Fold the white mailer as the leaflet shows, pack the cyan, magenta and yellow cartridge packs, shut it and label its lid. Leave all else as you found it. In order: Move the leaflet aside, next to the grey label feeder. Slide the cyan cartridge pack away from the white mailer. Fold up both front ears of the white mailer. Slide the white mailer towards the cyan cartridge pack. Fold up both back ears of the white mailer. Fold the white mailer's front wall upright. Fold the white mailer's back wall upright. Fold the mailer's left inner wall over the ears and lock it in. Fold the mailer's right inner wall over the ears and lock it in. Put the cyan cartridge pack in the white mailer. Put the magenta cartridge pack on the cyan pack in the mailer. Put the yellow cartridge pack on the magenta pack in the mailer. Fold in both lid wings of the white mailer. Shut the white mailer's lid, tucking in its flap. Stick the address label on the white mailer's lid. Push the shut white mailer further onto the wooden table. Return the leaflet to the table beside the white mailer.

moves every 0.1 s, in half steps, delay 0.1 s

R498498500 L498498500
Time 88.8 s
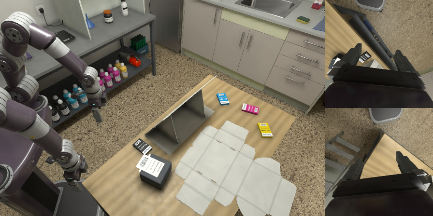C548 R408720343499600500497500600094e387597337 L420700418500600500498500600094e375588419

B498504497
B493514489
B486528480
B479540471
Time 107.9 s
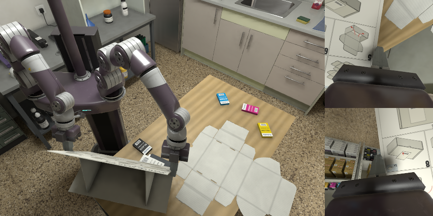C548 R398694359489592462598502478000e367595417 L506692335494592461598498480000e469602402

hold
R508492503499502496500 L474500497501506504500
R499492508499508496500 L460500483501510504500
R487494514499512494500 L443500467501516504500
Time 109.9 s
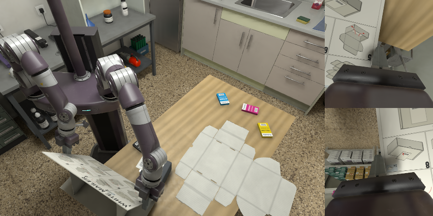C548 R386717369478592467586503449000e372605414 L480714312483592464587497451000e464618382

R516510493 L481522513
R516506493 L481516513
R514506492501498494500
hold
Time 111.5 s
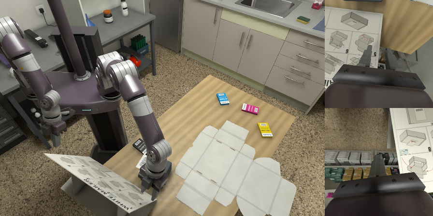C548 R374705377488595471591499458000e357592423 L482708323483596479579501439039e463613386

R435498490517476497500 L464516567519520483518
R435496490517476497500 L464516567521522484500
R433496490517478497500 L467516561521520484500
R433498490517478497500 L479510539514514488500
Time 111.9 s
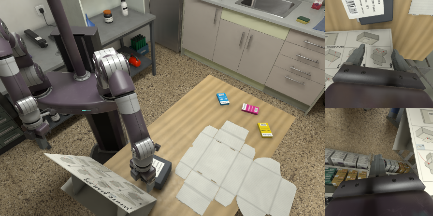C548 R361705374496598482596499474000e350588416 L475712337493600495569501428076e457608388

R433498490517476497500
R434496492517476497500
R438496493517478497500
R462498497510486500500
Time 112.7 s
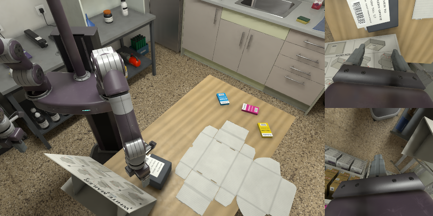C548 R342704371503600499600497496000e339588409 L472713342498600501565502424076e454607388

B496503508
B488508522
B479514538
B472518552
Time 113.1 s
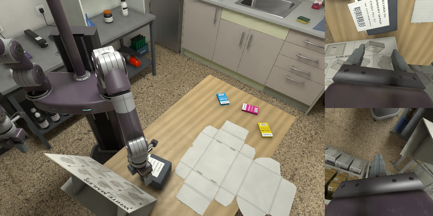C548 R345705371503600500600497499000e342588410 L476713345498600501567502426076e457607392

B466521562
B462523569
B461524572
B462523570
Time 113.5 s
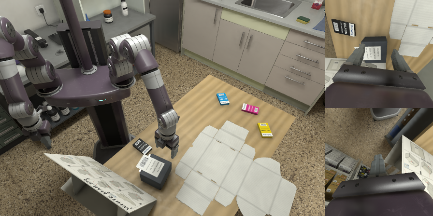C548 R371704380502600500599498516000e360588417 L503713377498600501579502438076e476606419

B465521564
R494500499 B470519555
B477515543
B485510528
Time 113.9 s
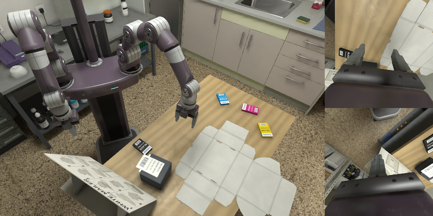C548 R395704394502600500594498535000e377588427 L526713416497600500589502454076e491607452

B494504513
B501505510
B505513521
B507523538
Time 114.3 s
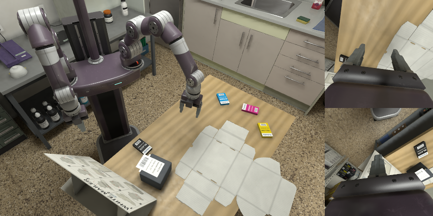C548 R401704398503600500592498540000e383588430 L531713428498600500592502460076e495607462

B509532552
B511539562
B511543569
B511544572
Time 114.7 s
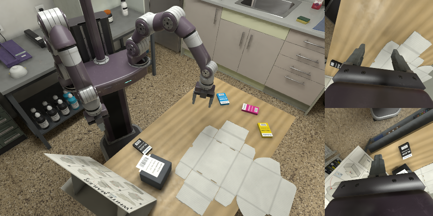C548 R428704400502600501585497553000e405588430 L552713448498600500596502473076e512607477

B511542570
B510539564
B509534555
B507526543
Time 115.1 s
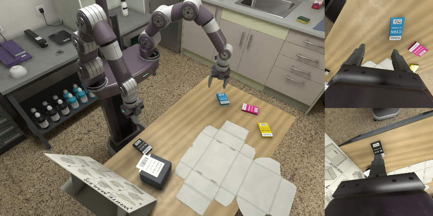C548 R465704411502600501572498569000e436588435 L577713484498600499600502493076e531607503

B505516528
B502507512
hold
L494496497
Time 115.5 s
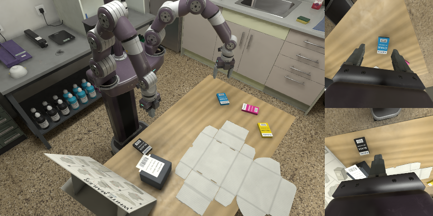C548 R481704419501600501566498575000e449588440 L586713501498600499600503502076e537606516

hold
hold
hold
hold
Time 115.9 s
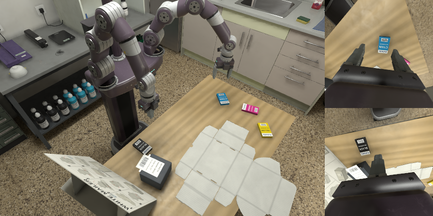C548 R480704418502600502566498575000e449588440 L585713500498600499600502502076e538607516

hold
hold
R498504500 L498502500
R498518500e502518498 L498516500e502520500
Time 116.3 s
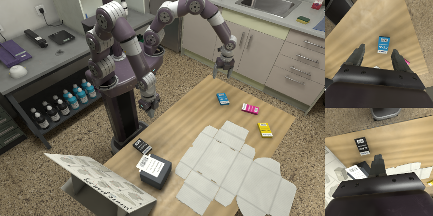C548 R480704418502600502566498575000e449588440 L585713500498600499600502502076e538607516

R498534502e500536500 L498534502e500536500
R498544502e500546500 L498544502e500546500
R498544500e502546498 L498544500e502546498
R498538500e500542500 L498538500e500542500
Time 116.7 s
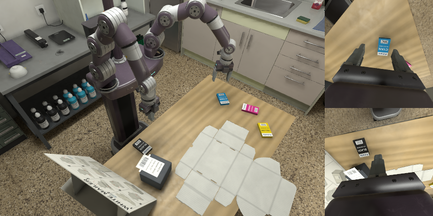C548 R480711418502600502566498575000e450594439 L585720500498600499600502502076e538613516

R498524500e495530503 L498524502e498530500
hold
hold
hold
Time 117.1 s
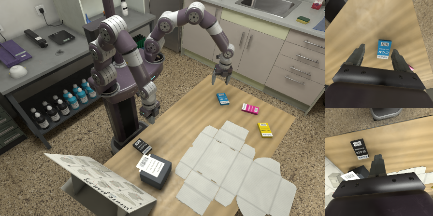C548 R480717418502600502566498575000e449601440 L585726500498600499600502502076e538619516

hold
hold
R526508460498498500500 L504508489500498500500
R553516418494496497500 L512516480500494498500
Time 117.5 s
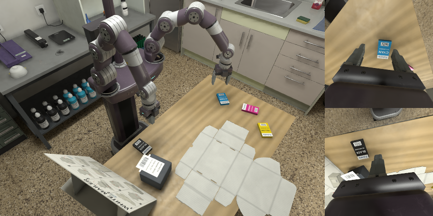C548 R480717418502600502566498575000e449601440 L585726500498600499600502502076e538619516

R567522396494494497500 L517520473500492498500
R568522394494494497500 L517520473500494498500
R565522398492496497500 L514520476500494498500
R565520400491496496500 L512518478500494498500
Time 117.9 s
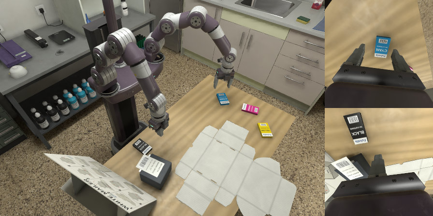C548 R493721399503600499563499577000e459610428 L589730495499600499600502507076e541624512

R565520398491494496500 L514518478500494498500
R567520398492494497500 L514518478500494498500
R567520398492494497500 L509510485
R562518404492496497500
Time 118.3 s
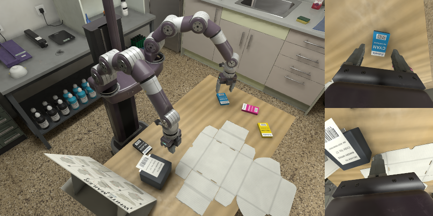C548 R508726377504600495560501580000e467623417 L592734490499600500599501511076e544629509

R537510440 L498498502
R512502478
R500498498496498497500
L498498502500498500500
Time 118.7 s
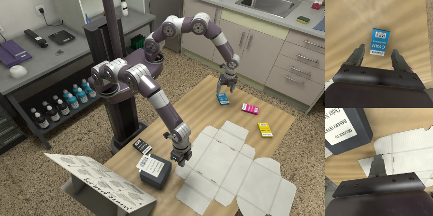C548 R516729364506600492559503581000e471635411 L592735490500600500599500511076e544629509

hold
hold
hold
hold
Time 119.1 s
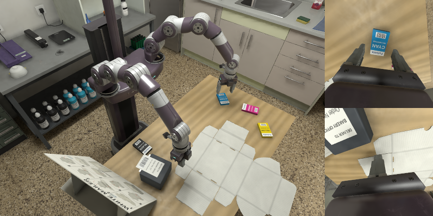C548 R517729364506599491558503581000e471635411 L592735490500600500599500512076e544630509

L496496501
L495496503
hold
hold
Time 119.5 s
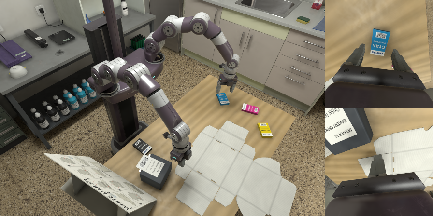C548 R517729364506599491558503581000e471634411 L592735490500600500599500512076e544629509

hold
L498526500
L498552500
L500562502
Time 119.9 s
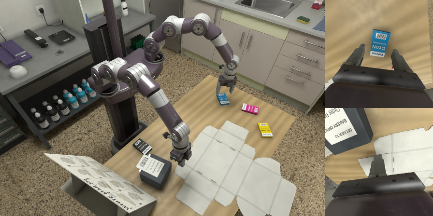C548 R516729364506599491558503581000e471634411 L592738490500600500599500512076e544630508

L500554502500500500496
L498540502
L498524500498500498496
L498510500
